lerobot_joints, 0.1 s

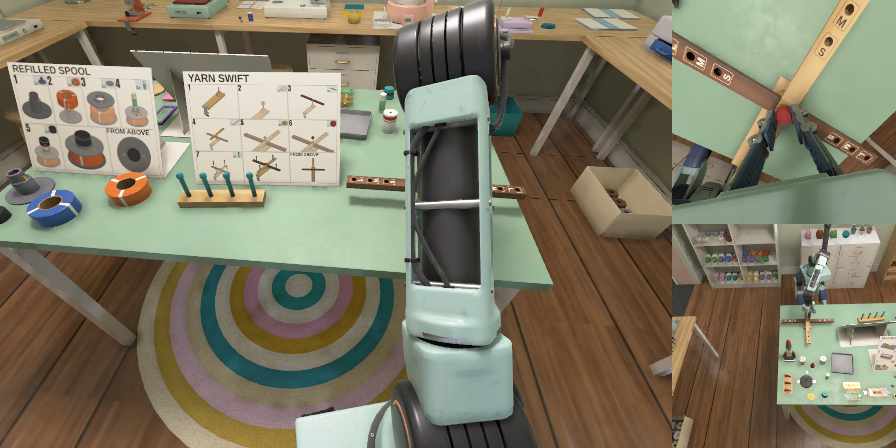R joints 4 44 -33 74 24 69 110, 575 -232 104, 0 1 -100, 53 -85 0, 26. Torso joints 262. Base. Camera -2 122 597, 67 -11 -74, -16 -99 0
{"j1.pos": 4.0, "j2.pos": 43.7, "j3.pos": -32.7, "j4.pos": 73.5, "j5.pos": 23.9, "j6.pos": 69.4, "j7.pos": 110.3, "grip.pos": 19, "t1.pos": 262.0, "forward.pos": 0.0, "left.pos": 0.0, "turn_left.pos": 0.0}

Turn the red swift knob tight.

{"j1.pos": 1.1, "j2.pos": 45.4, "j3.pos": -38.1, "j4.pos": 73.2, "j5.pos": 28.0, "j6.pos": 70.9, "j7.pos": 134.1, "grip.pos": 27, "t1.pos": 262.0, "forward.pos": -0.1, "left.pos": 0.1, "turn_left.pos": 0.0}
